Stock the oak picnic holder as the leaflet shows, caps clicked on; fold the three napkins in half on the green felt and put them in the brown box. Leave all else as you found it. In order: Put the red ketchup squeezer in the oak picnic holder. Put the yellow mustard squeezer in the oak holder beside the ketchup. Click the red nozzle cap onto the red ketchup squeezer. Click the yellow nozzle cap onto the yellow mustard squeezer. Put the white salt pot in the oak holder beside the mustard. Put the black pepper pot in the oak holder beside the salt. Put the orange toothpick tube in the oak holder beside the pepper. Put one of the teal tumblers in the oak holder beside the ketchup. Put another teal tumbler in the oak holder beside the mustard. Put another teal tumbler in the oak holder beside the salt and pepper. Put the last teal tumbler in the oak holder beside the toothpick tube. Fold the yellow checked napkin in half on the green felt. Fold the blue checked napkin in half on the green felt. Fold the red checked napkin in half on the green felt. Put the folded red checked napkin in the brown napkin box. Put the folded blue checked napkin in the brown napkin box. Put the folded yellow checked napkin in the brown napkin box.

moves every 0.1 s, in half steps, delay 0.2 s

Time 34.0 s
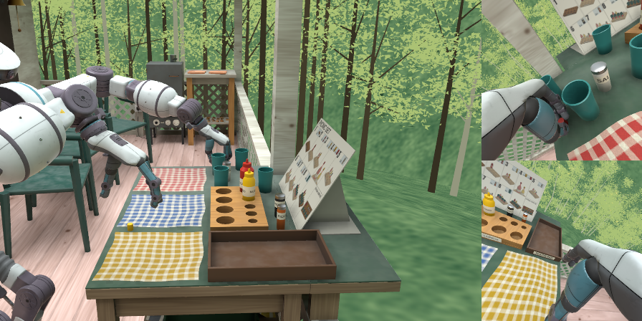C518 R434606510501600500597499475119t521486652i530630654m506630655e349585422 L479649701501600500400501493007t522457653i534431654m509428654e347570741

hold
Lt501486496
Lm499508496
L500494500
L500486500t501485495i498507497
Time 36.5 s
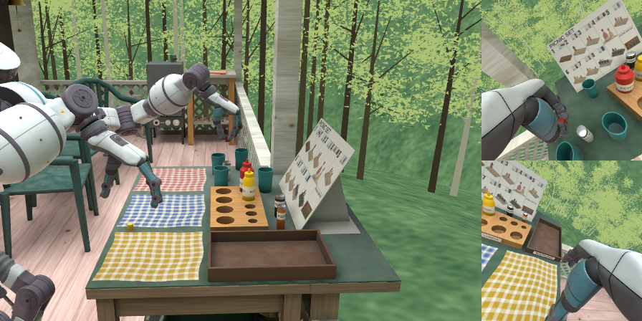C518 R434605510501600499597499475119t521486652i530630654m506630655e349585422 L490609667500600499400500493006t522456653i533431654m508429654e383612720

L526484420
L526482422
L525482422
L524484420502500498500
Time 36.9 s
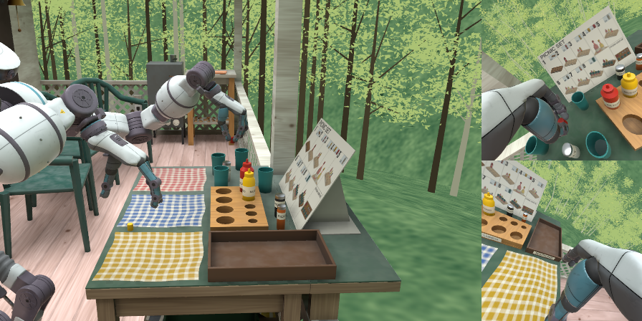C518 R434606510501600499597499475119t521486652i530630654m506630655e349585422 L496605650500600499400499493006t522456652i533431654m508429654e397615706

L526484420e548492442
L526486422
L525488424
L522502431
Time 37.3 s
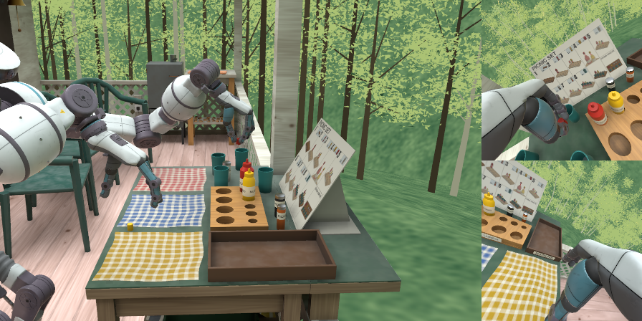C518 R434606510501600499597499475119t521486652i530630654m506630655e349585422 L501602633500600500400500492006t522456652i533431654m508429654e409613693

L519518446
L513528461
L509530474
L507524482t499485495
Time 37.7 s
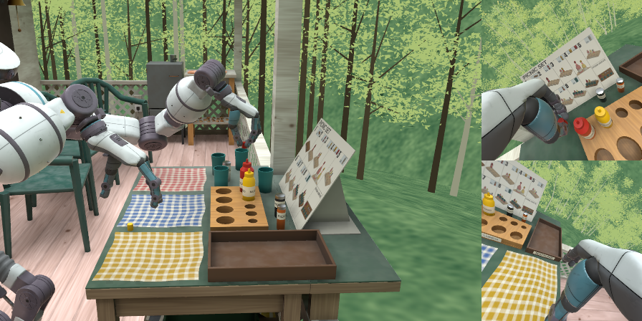C518 R434606510501600500597499475119t521486652i530630654m506630655e349585422 L506603619500600500400500492006t522456652i533431654m508429654e414615684

L504516489
L503508493
hold
L500502500
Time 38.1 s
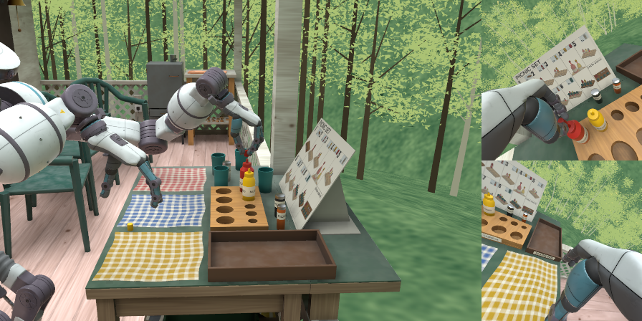C518 R434606510501600500597499475119t521486652i530630654m506630655e349585422 L507608616500600500400500493006t521456652i533431654m508428654e414617682

hold
hold
Lt501479493i498510496m500512495
L500502500t501478492i498511496m500512494
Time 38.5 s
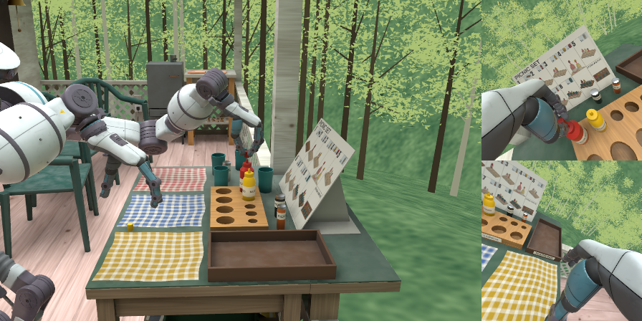C518 R434606510501600500597499475119t521486652i530630654m506630655e349585422 L507608615500600500400500493006t521456652i533432654m508428654e414617682

L500504500i498512496m500513494
L500506500t501478492
L502506500
L502506500
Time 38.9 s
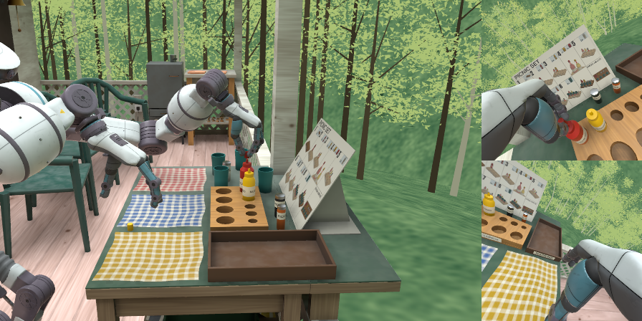C518 R434606510501600500597499475119t521486652i530630654m506630655e349585422 L507609615500600500400500493005t521456653i534433654m509428654e414617682

L500506500
L500508500
L500506500
L500506500
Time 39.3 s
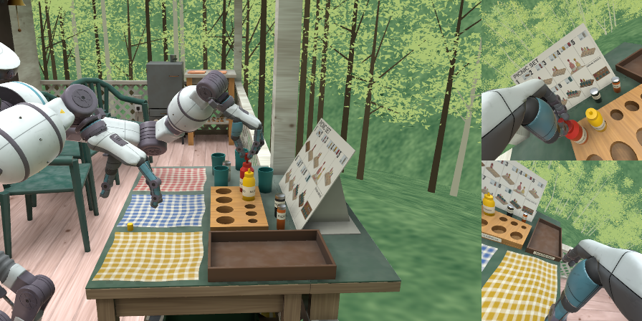C518 R434606510501600500597499475119t521486652i530630654m506630655e349585422 L508610615500600500400500492005t521456653i534433654m509428654e414618682

L500506500
L500506500
L500506500
L500506500
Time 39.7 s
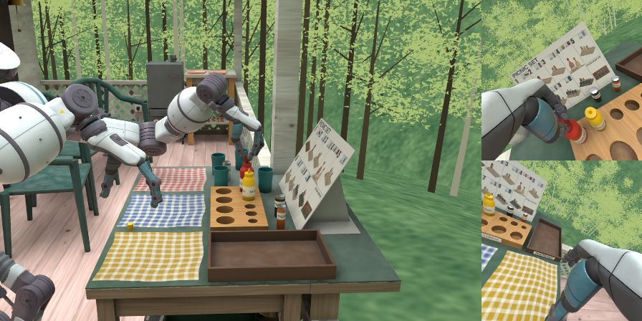C518 R434606510501600500597499475119t521486652i530630654m506630655e349585422 L508612615500600500400500493005t521456653i534433654m509428654e413619683

L500506500
L500506500
L500506500
L500506500
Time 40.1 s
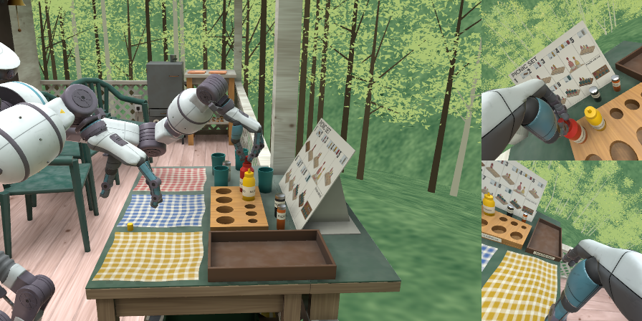C518 R434606510501600500597499475119t521486652i530630654m506630655e349585422 L508613615500600500400500493005t521456653i534433654m509428654e413619683

L500508500
L500510500
hold
hold
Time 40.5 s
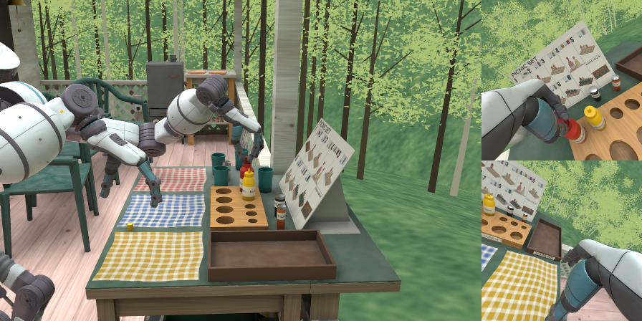C518 R434605510501600500597499475119t521486652i530630654m506630655e349585422 L507613616501600500400501492005t521456653i534433654m509428654e413620683

L500510500
L500514500
L500518500
L502518500
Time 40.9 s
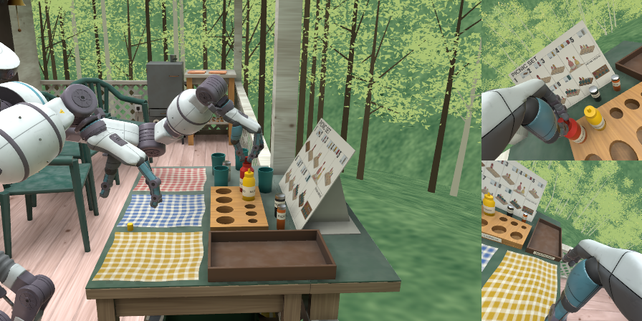C518 R434605510501600500597499475119t521486652i530630654m506630655e349585422 L507613615501600500400501492005t521456653i534433654m509428654e413620683

L502518500t502477492
L502520500
L502520500
hold
L502522500
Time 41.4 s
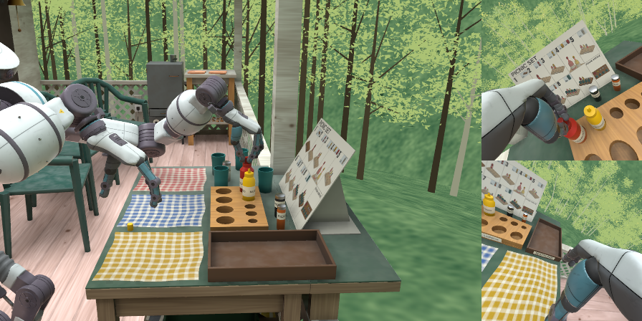C518 R433605510501600500597499475119t521486652i530630654m506630655e349585422 L507614616501600500400501492004t521456652i534434654m509429654e412620683

hold
Lt503476491m499512495
L502524500
hold
L502522500
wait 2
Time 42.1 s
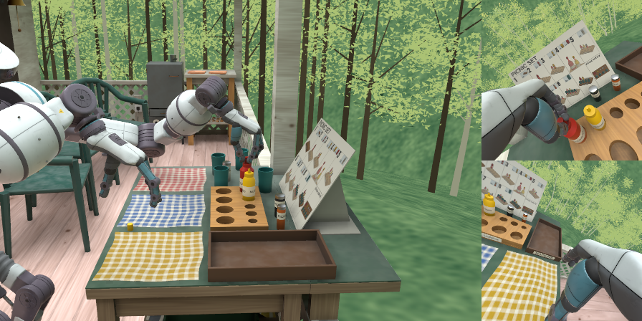C518 R433605510501600500597499475119t521486652i530630654m506630655e349585422 L507614616501600500400501493004t521455652i534433654m509428654e412621683

hold
L502524500
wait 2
L504510499500500502500
L502516500
hold
L502514500
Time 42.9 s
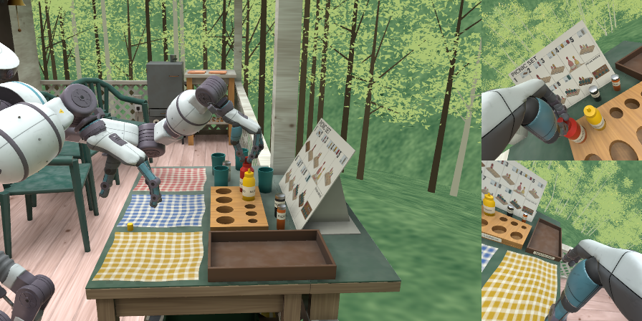C518 R434605510501600500597499475119t521486652i530630654m506630655e349585422 L507614615501600500400501493004t521455652i534434654m509428654e412621683

hold
L502514500
hold
hold
hold
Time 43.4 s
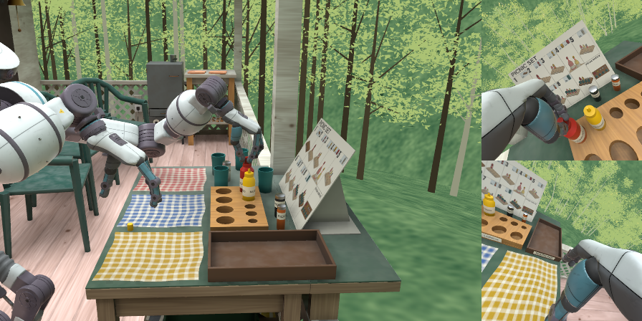C518 R433605510501600500597499475119t521486652i530630654m506630655e349585422 L507614616501600500400501493004t521455652i534433654m509428654e412621683

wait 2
L502512500
L502508500
L502502500
L502498500
L502496500
L500494500
hold
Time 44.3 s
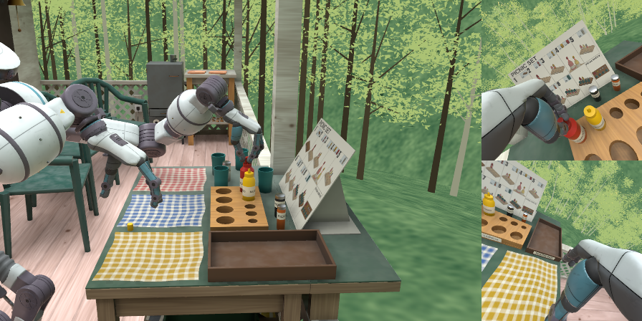C518 R434606510501600500597499475119t521486652i530630654m506630655e349585422 L508613615501600500400501493004t521455652i534433654m509428655e413620683

hold
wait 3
L500500500t501488496i499505498m500507497
L500502500t500499500i500501500m500501500
Lt500501500i500499500m500499500
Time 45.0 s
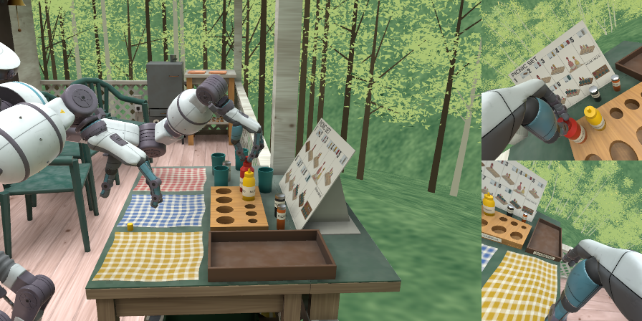C518 R434606510501600500597499475119t521486652i530630654m506630655e349585422 L508613615501600500400501493005t521455652i534433654m509428655e413620683

hold
Lt500500499i499499499m500499499
Lt500501500i499499500
Lt500504500i500495500m500495500
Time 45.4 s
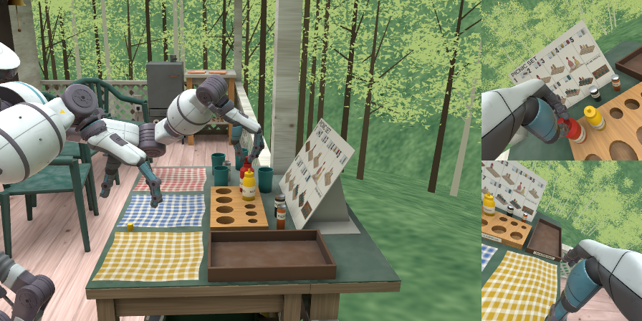C518 R434605510501600500597499475119t521486652i530630654m506630655e349585422 L508613615501600500400501493009t521458653i534431655m509426655e413620683

Lt500510500i500488500m500491500
Lt500512500i500482499m500488500
Li500487500m500492500
Lt500504501i500494501
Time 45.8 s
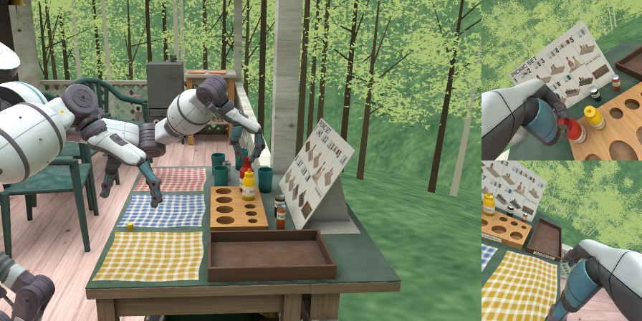C518 R434605510501600500597499475119t521486652i530630654m506630655e349585422 L508613615501600500400501493023t521464653i534423654m509419655e413620683

Li500500501
hold
L500494500m500501500
L500484500
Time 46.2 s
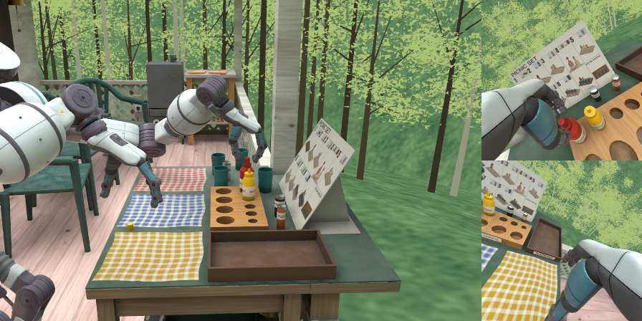C518 R434606510501600500597499475119t521486652i530630654m506630655e349585422 L508613615501600500400501493037t521471653i534414655m509413655e413620683

L500470500
L498460498
L488452490
L474454480
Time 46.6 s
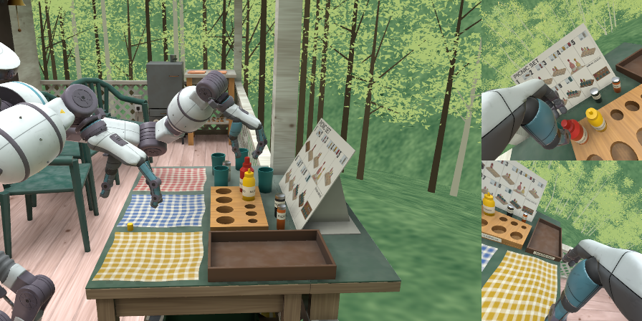C518 R434606510501600500597499475119t521486652i530630654m506630655e349585422 L507607615501600500400501493036t521471654i534414655m509414655e414617682

L453476466
L437500457e498504500
L430514450500500502500e493486519
L428514450e492460536
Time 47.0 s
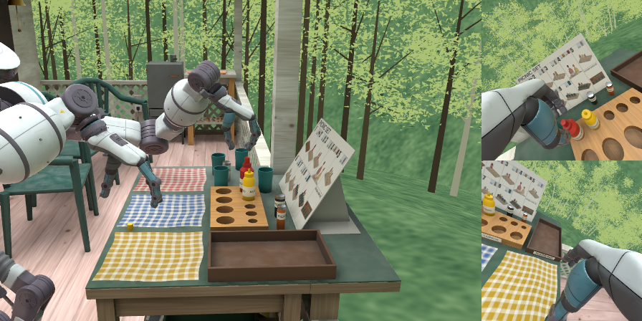C518 R434606510501600500597499475119t521486652i530630654m506630655e349585422 L498602609501600500400501493036t521471654i534414655m509414655e415616680

L426514450e493446540
L428516450e496448531
L428516450e499456518
L428516450e501452514
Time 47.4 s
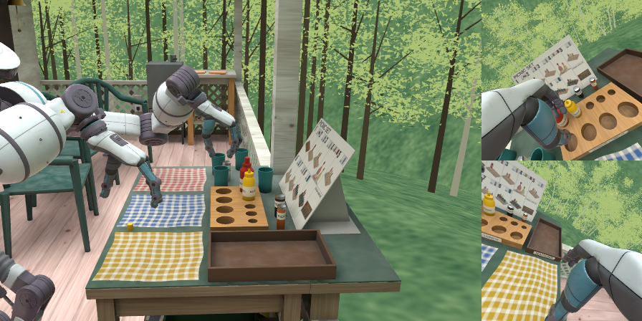C518 R434605510501600500597499475119t521486652i530630654m506630655e349585422 L482605598501600501400501492036t521471654i534414655m509414655e414607687

L428516450e503452508
L428514450e506448501
L428516448e509446496
L430514450e511446492
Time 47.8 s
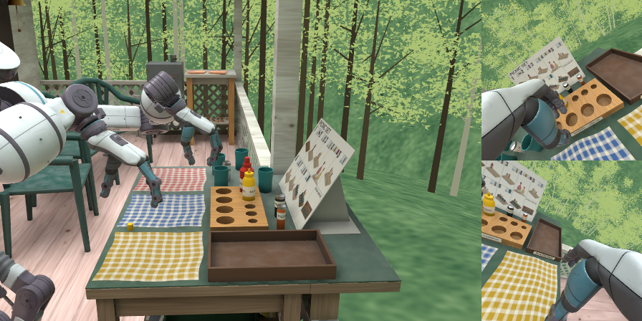C518 R434606510501600500597499475119t521486652i530630654m506630655e349585422 L467609587501600500400501493036t521471654i534414655m509414655e415597689

L428516450e512444488
L428516450e514444479
L428520452e515448473
L429524454e516452467
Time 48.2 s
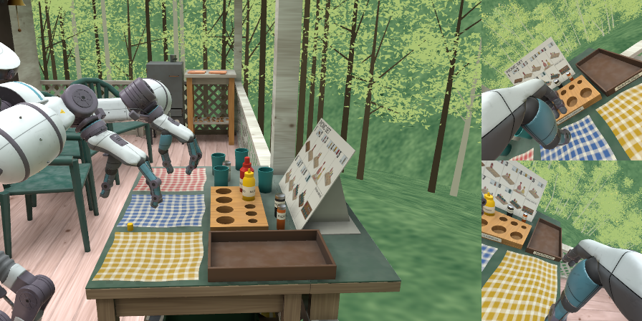C518 R434606510501600500597499475119t521486652i530630654m506630655e349585422 L451612576501600500400501493036t521471654i534414655m509414655e418585686

L429530456e516452465
L432538460e515454461
L435544465e516472463
L438550471e515476459
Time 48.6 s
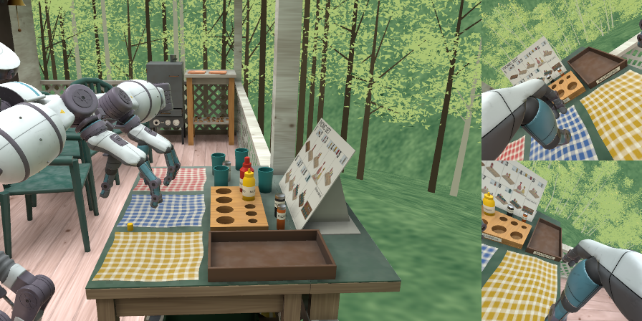C518 R434605510501600500597499475119t521486652i530630654m506630655e349585422 L436619566501600500400501493036t521471654i534414655m509414655e421574678

L445552475e514482465
L454546482e513498469
L463538484e511496474
L470532489e508484476
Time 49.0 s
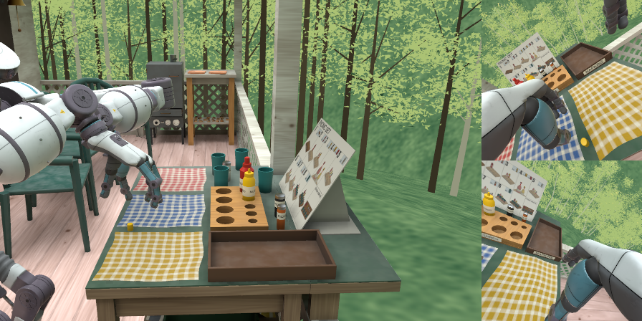C518 R434605510501600500597499475119t521486652i530630654m506630655e349585422 L424629560501600500400501493036t521471654i534414655m509414655e424571670

L480520491e505484483
L487512496
L494506499
hold
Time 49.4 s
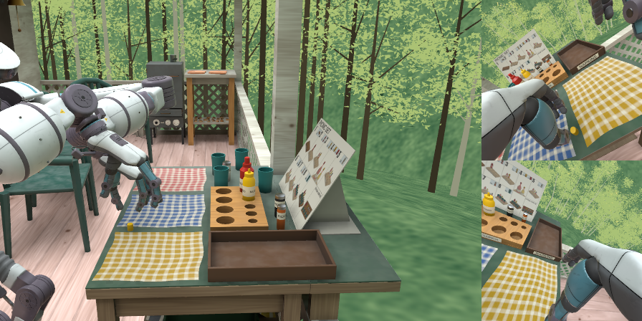C518 R434606510501600500597499475119t521486652i530630654m506630655e349585422 L419635559500600500400500493036t521471654i534414655m509414655e426569666

hold
hold
L500504498t501498500i500502500
L500508498t501494499i499504499m500503499
L500516500t500498500i500502500m500501500
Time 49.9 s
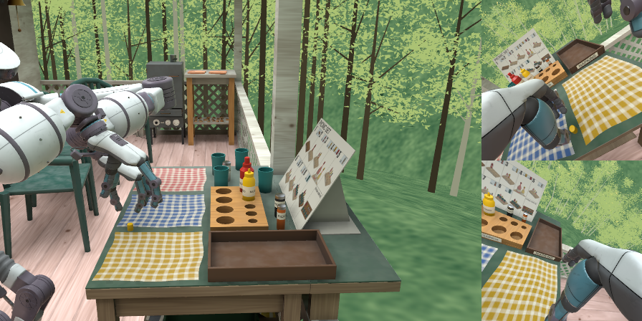C518 R434606510501600500597499475119t521486652i530630654m506630655e349585422 L419635559500600500400500493036t521471654i534414655m509414655e426570666

L500522500t500497499i500503499m500501499
L498528498t500492498i500504499m500503499
L498534498t500501500i500499500m500501500
L498534498t500503501i500498501e503516495
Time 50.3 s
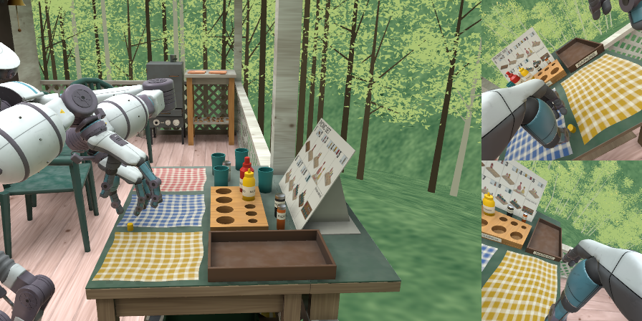C518 R434606510501600500597499475119t521486652i530630654m506630655e349585422 L419639558500600500400500493029t522466653i534418654m509416654e426573665

L498534498e503514495
L498530498e503514495
L498524498
L500514498
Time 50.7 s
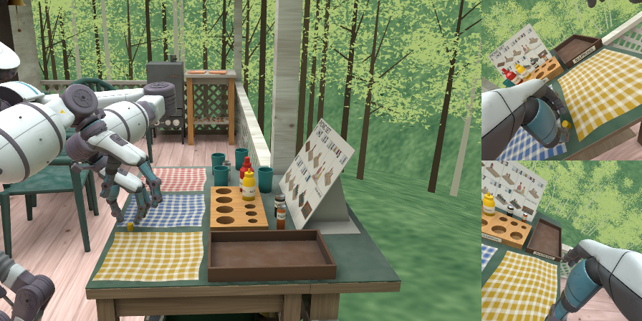C518 R434606510501600500597499475119t521486652i530630654m506630655e349585422 L418646558500600500400500493030t521467653i534417655m509417654e427577664

L500510500
hold
hold
hold
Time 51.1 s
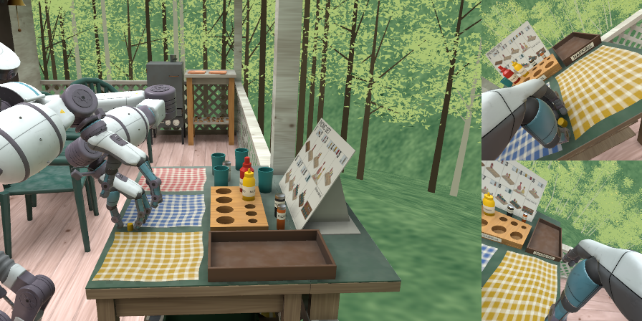C518 R434605510501600500597499475119t521486652i530630654m506630655e349585422 L418649558500600500400500493030t521467653i534417655m509417654e427578663

L500502500t500496500i500505500m500502501
Lt500494500i500506500m500504501
Li500506500m500505500
Lt500495500i500506500m500506500
Lt500496500i500506500m500506500
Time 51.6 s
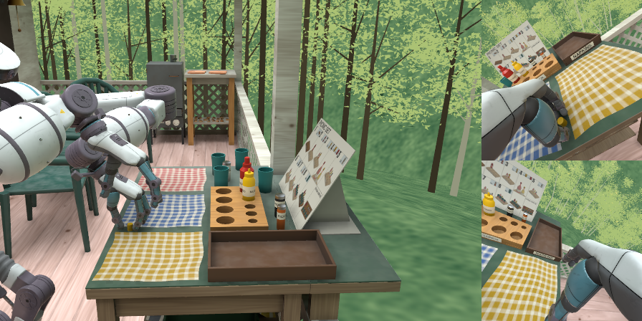C518 R434606510501600500597499475119t521486652i530630654m506630655e349585422 L418649558500600500400500493022t522463653i534422655m509420655e427578663

Lt500496500i500507500m500505500
Lt500496500i500507500m500506500
Lt500495500i500507500m500506500
Lt500496499i499503499m500502499
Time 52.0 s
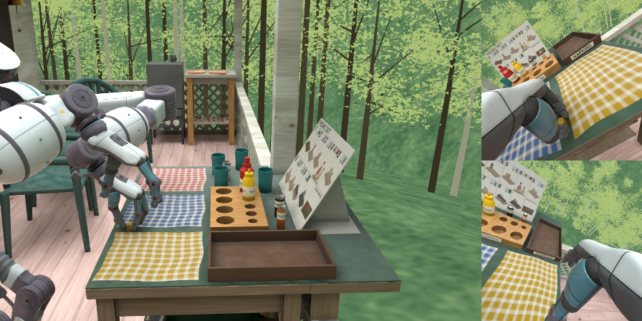C518 R434606510501600500597499475119t521486652i530630654m506630655e349585422 L418649558500600500400500493011t522459653i534429655m509426655e427578663

Lt501489496i499504497m500504497
Lt501482493i498506496m500507495
Lt501481494i498508497m500508496
Li498509497m499509496
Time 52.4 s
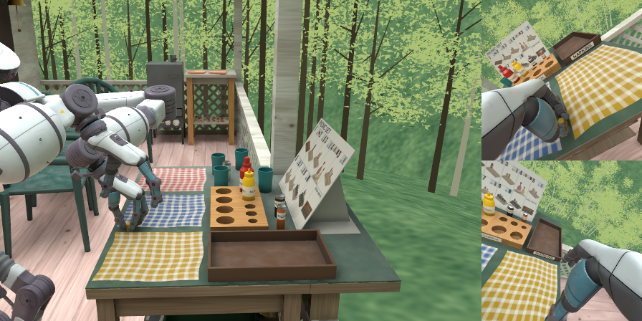C518 R434606510501600500597499475119t521486652i530630654m506630655e349585422 L418649558500600500400500493007t522457653i534432654m509428655e427578663

hold
hold
L500494500t501484494
L500486500
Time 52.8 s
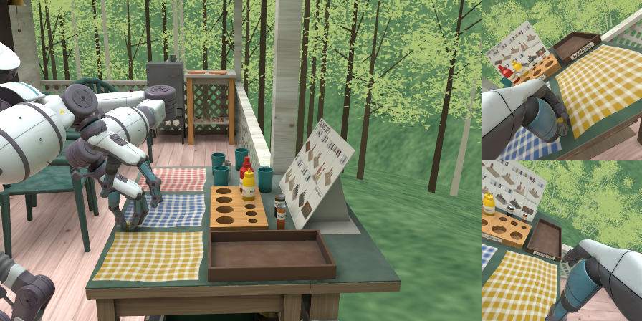C518 R434606510501600500597499475119t521486652i530630654m506630655e349585422 L418649558500600500400500493005t522455653i534432655m508428654e427578663

L500474500
L500464500
L502452500e497470505
L507444503e494462509
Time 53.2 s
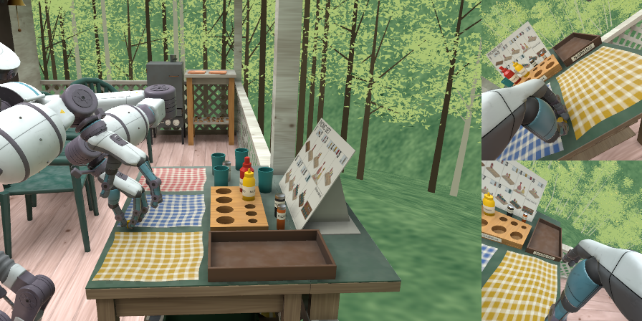C518 R434606510501600500597499475119t521486652i530630654m506630655e349585422 L418646558500600500400500493005t522455652i534432655m508428654e427576664

L522438510e487458527
L540438517
L560450526
L573464531
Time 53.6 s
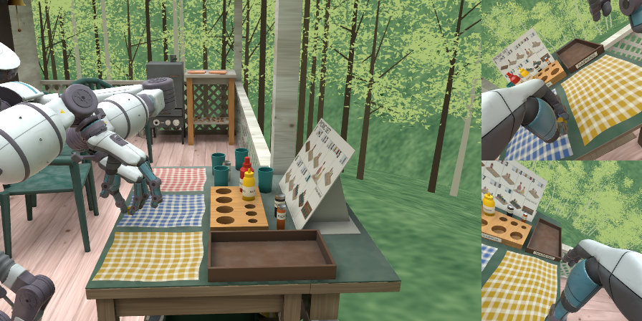C518 R434605510501600500597499475119t521486652i530630654m506630655e349584422 L421633559500600500400500493005t522455652i534432655m508428654e424568669

L579468534
L579468534
L577468535e478492545
L577470535e477486539
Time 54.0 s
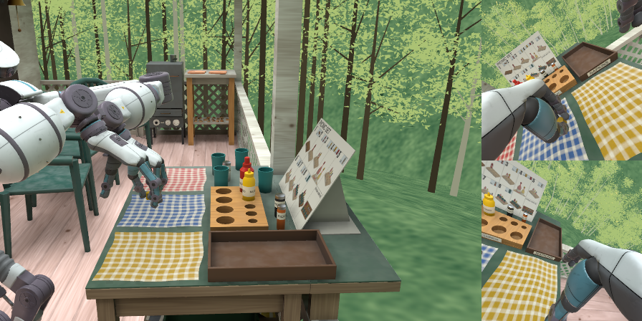C518 R434606510501600500597499475119t521486652i530630654m506630655e349585422 L437625566499600500400499493005t522455652i534432655m508428654e419567680

L579470534
L579468534
L579470534
L577470535
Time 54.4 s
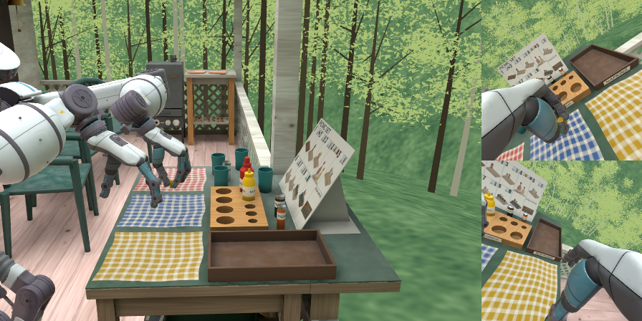C518 R434605510501600500597499475119t521486652i530630654m506630655e349585422 L454618573499600500400499493005t522455652i534432655m508428654e415565687

L577470535e488490514
L577470533
L579470532
L579472534500500500500
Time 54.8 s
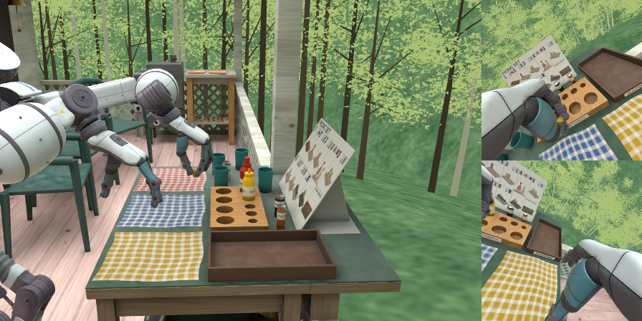C518 R434606510501600500597499475119t521486652i530630654m506630655e349586422 L471611581499600500400499493005t522455652i534432655m508428654e413564691

L579474534
L579480534e500492498
L577492535
L573502531
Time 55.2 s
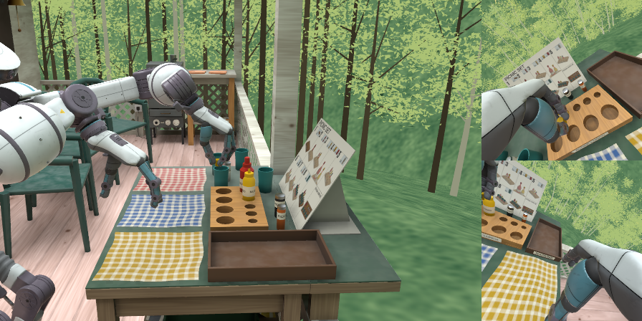C518 R434606510501600500597499475119t521486652i530630654m506630655e349585422 L488605588498600500400498493005t522455652i534432655m508428654e413563690

L562518527t500484495m500510496
L553524523
L540524517
L529518513
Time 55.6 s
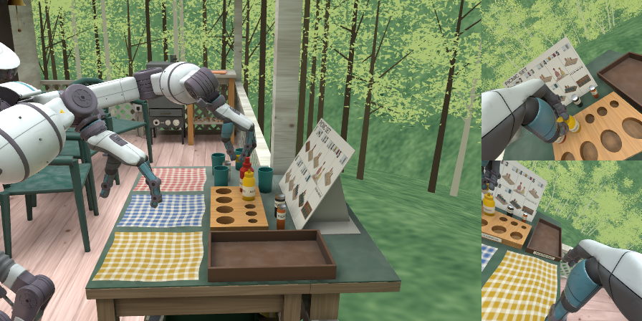C518 R434606510501600500597499475119t521486652i530630654m506630655e349585422 L503607595498600500400498493005t522455653i534432654m508428654e414566689

L520512509
L513508506
hold
hold
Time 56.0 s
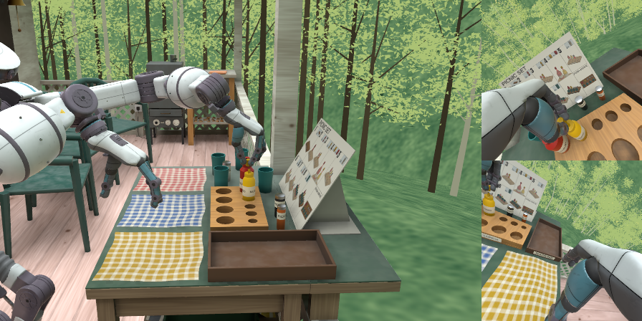C518 R434605510501600500597499475119t521486652i530630654m506630655e349585422 L509610597499600500400499493005t522456653i534432654m509428655e415568689

hold
L500502500t501479492i498510496m499512494
L500504500t501477492i498511496m499513494
L500506498i497511496m500514494
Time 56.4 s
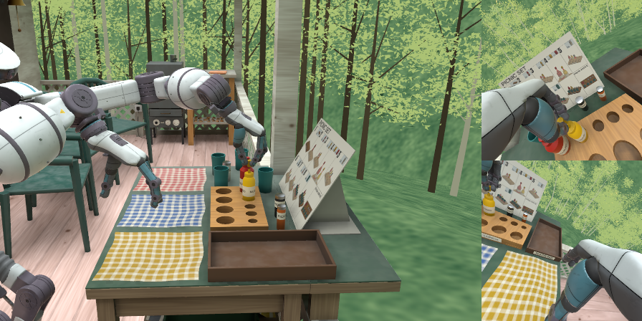C518 R434605510501600500597499475119t521486652i530630654m506630655e349585422 L509611598499600500400499493005t522455653i534433654m508428654e414568689

L500506498t501477492i497511496
L502506498e500492500
L500506500e500492498
L500506500e500502500
